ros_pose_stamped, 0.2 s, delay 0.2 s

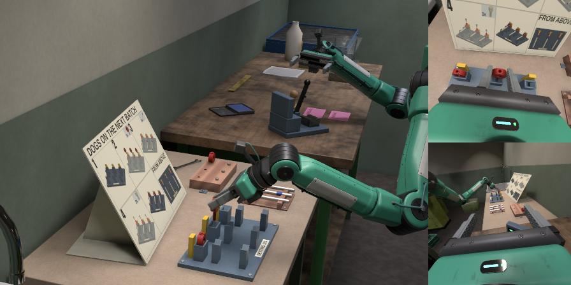R 591 -9 296, -19 98 -7, 98 19 7, 110. L 405 838 117, 74 22 -63, 29 -96 0, 32. Base. Camera -426 2154 812, 51 -79 -33, -83 -56 6
right_pose: {position: {x: 0.5911, y: -0.0093, z: 0.2961}, orientation: {x: -0.446, y: -0.580, z: -0.454, w: 0.509}}
right_gripper: {position: 0.1100}
left_pose: {position: {x: 0.4048, y: 0.8381, z: 0.1173}, orientation: {x: -0.894, y: -0.133, z: -0.423, w: 0.062}}
left_gripper: {position: 0.0324}
base: {forward: 0.0000, left: 0.0000, turn_left: 0.000}

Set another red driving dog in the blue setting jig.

right_pose: {position: {x: 0.5910, y: -0.0094, z: 0.2963}, orientation: {x: -0.445, y: -0.580, z: -0.454, w: 0.508}}
left_pose: {position: {x: 0.4050, y: 0.8367, z: 0.1127}, orientation: {x: -0.894, y: -0.132, z: -0.423, w: 0.066}}
left_gripper: {position: 0.0226}
base: {forward: 0.0000, left: -0.0001, turn_left: 0.000}
